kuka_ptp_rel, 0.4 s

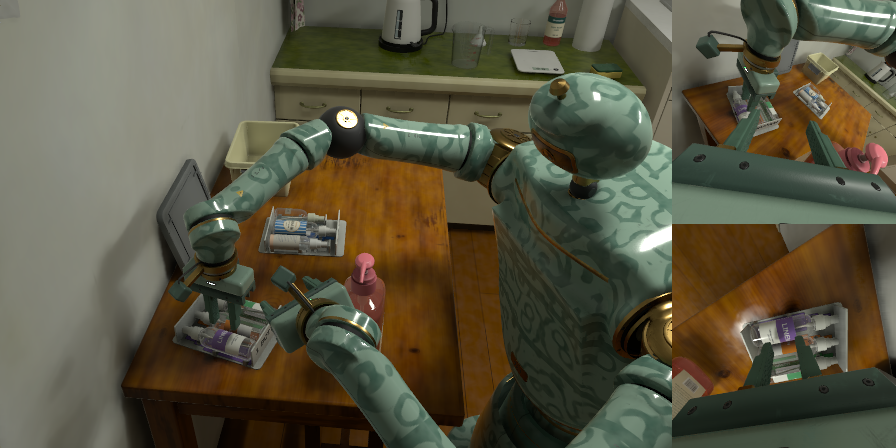R joints 122 16 -122 59 -89 89 -46, 673 -164 840, 0 0 -100, 81 -58 0, 31. L joints 88 28 -61 101 -103 57 -18, 575 -52 978, 17 -89 -43, -93 -28 21, 65. Torso joints 169. Base. Camera 680 602 1618, -21 -77 -60, -97 25 1

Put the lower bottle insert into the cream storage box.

R: PTP_REL {A1 0.14, A2 -0.04, A3 0.00, A4 0.25, A5 -0.06, A6 0.01, A7 0.27}
L: PTP_REL {A1 -0.08, A2 0.24, A3 0.12, A4 0.28, A5 0.06, A6 -0.02, A7 0.02}
SET_base({forward 24.5, left -58.9, turn_left 0.14})
